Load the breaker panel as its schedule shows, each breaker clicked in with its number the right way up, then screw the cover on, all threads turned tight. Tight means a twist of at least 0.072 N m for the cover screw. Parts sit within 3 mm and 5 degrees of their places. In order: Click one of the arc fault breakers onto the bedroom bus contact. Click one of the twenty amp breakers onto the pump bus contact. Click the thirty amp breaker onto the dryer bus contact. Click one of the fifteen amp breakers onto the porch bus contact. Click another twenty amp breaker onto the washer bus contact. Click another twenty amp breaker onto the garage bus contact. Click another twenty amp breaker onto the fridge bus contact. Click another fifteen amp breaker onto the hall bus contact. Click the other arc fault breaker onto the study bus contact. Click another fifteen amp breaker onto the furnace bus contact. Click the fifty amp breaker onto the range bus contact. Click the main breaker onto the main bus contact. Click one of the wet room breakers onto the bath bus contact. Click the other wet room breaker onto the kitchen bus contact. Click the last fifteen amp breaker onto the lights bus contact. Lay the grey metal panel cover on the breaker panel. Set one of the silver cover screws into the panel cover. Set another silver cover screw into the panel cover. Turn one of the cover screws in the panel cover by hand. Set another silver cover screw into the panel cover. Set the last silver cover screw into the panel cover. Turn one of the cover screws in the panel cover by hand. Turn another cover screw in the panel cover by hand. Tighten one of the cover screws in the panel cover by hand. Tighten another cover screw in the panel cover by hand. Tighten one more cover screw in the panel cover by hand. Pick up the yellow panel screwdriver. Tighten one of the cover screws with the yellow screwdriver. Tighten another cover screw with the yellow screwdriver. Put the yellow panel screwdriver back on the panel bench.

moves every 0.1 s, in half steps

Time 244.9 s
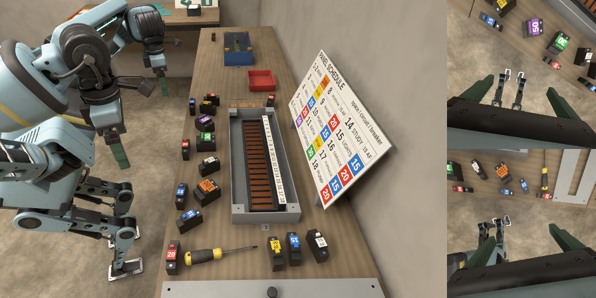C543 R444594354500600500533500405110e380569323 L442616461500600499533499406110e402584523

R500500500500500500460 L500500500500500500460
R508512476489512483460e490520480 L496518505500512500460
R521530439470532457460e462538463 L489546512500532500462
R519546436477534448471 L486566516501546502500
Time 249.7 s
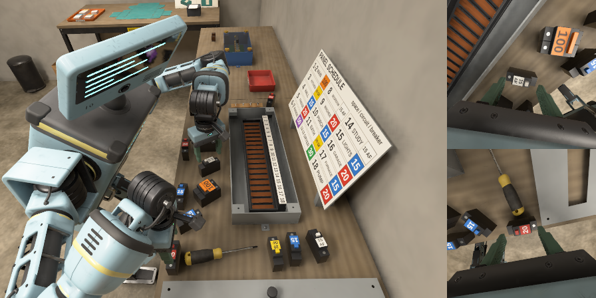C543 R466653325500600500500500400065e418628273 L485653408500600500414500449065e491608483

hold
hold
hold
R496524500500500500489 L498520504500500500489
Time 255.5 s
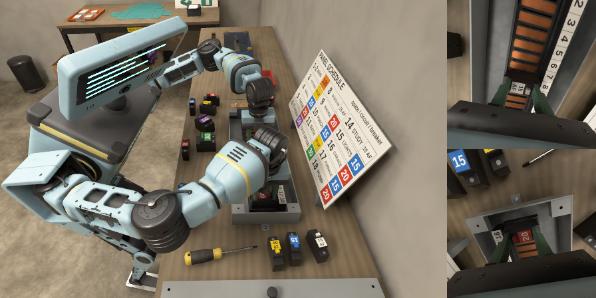C543 R529659367501600499400501499043e469612319 L528658431501600498600499501043e487603498

hold
R499496498499500503522 L497498502502500503522
R499500498 L497500502
L497502502
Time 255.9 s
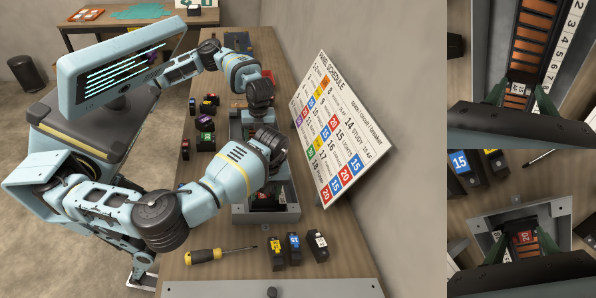C543 R529659366501600499400501499065e469612319 L528658431501600499600499501064e487603498

R498504501 L500504500
hold
R500494500 L500494500500502500500
R497462499 L496464500500506500500
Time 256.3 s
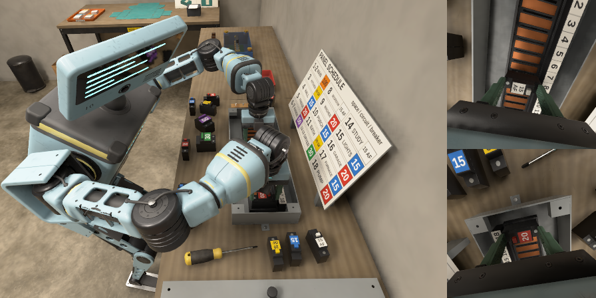C543 R529658366500600499400500499065e469612320 L528658431500600499600500500065e487603497

R485432495500496500500 L487432501500518500500
R448432488500486500500 L468436506500552500500
R409454477500476500500e456474431 L450460508500584500500e487486525
R388476469501472502500e444486415 L443480510501598502500e489494531
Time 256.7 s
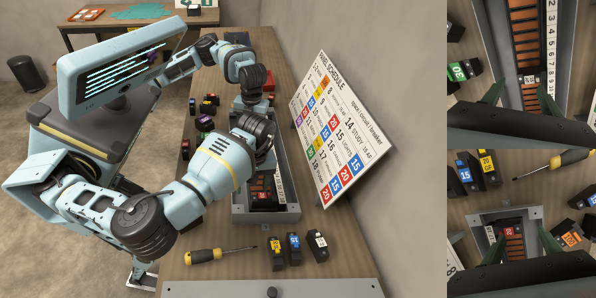C543 R516646363501600499401500487065e464606313 L520646433500600499590499457065e485599500

R380492467501470502500e441498414 L443488510501602502500e490504533
R378500469501468502500e438506421 L443496510499602503500e493510530
R378502469501466502500e437508427 L443500510499602503500e492510529
R378508469501466502500 L441500512500604500500e494512528
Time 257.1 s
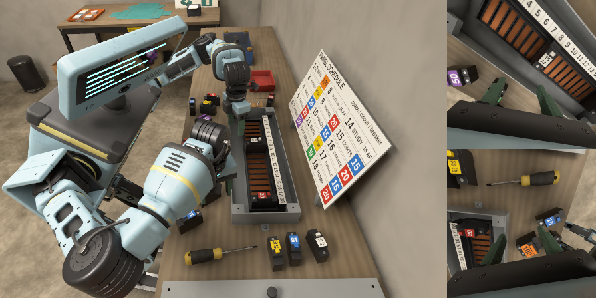C543 R490646357501600499407500464065e450606296 L508645435500600499536499407065e483600507

R385516471501468502500 L441500512500604500500e494512525
R411534479501472502500 L442502509499602503500e495512522
R441548485501478502500 L443502510499602503500
R471536492499488503500 L444502512501602502500
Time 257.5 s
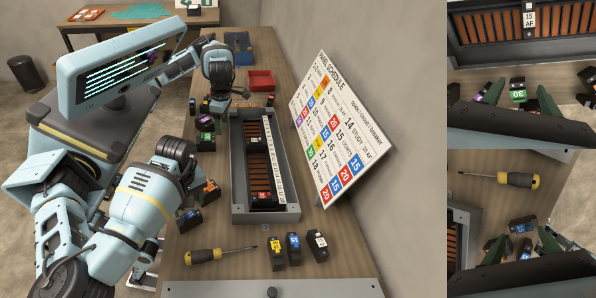C543 R474652353501600500414501448065e439611285 L497645437500600499471499404065e482603512

R489514498 L443504510500602500500
L443510510498602501500e499518513
L445518511501602502500e500518512
L455530507501602502500e504526507
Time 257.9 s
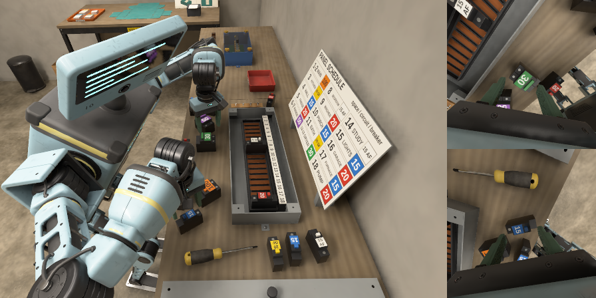C543 R473653352500600500415500447065e439612285 L483648440501600500409501460065e482607515

L467538504501596502500e508534505
L483526504499560503500
L494510502498522501500
hold
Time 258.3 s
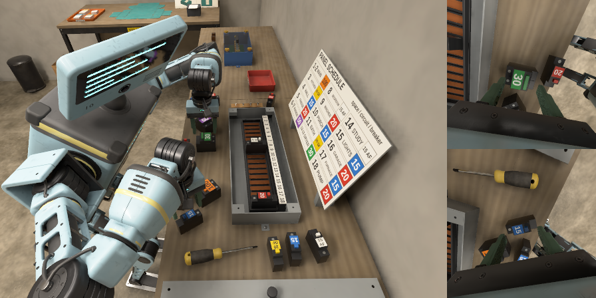C543 R473654352500600500415500447065e439612285 L480653440500600499400500495065e483612516

hold
R502524499500498500489 L503522501502498499489
R502546499 L504542502
R502544499 L501544502
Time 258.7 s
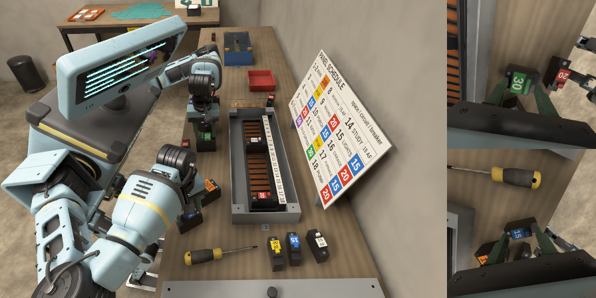C543 R473660352500600500416499446054e439614284 L480659441500600500400500494054e483614516

R500530500 L500530500
R500514500 L500514500
R500506500
R500500500
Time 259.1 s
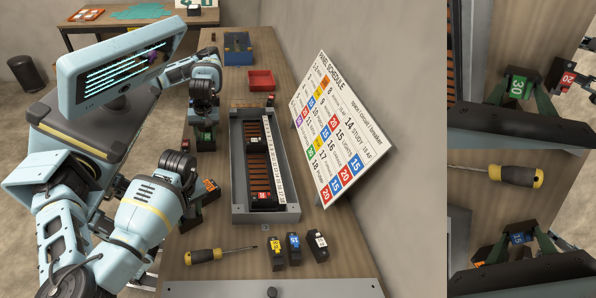C543 R473662352500600500416500446054e439616284 L480661441501600500400501494054e483617517

L500500500
hold
L500500500500500500478
hold
L500498500
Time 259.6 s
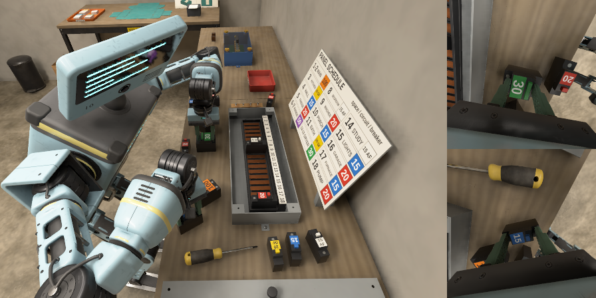C543 R473662352500600500416500446054e439616284 L480661441500600500400500494044e483617517

hold
L500496500
hold
L500494500
L500490500
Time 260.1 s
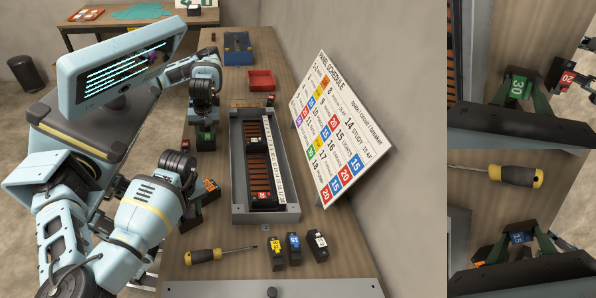C543 R473662352500600500416500446054e439616284 L480661441500600500400500494043e483616517

L502484499500498500500
L505464497500494500500
L509442492500484500500
L525428479500454500500e499450477
